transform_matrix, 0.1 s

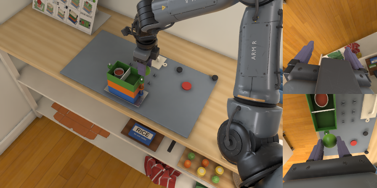R 132 -679 1063, -1 0 -100, -71 -70 0, 40. L 385 -75 833, 0 0 -100, 0 -100 0, 94. Base. Camera 360 -93 1794, -20 -53 -82, -95 32 2
right matrix: 0.704 -0.710 -0.005 0.132 -0.710 -0.704 -0.001 -0.679 -0.003 0.004 -1.000 1.063; gripper: 0.040
left matrix: 1.000 0.000 0.001 0.385 0.000 -1.000 0.000 -0.075 0.001 0.000 -1.000 0.833; gripper: 0.094
base: 0.000 0.000 0.000

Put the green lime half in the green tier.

right matrix: 0.672 -0.740 -0.005 0.162 -0.740 -0.672 -0.001 -0.699 -0.003 0.004 -1.000 1.071; gripper: 0.038
left matrix: 1.000 0.000 0.000 0.385 0.000 -1.000 0.000 -0.075 0.000 0.000 -1.000 0.833
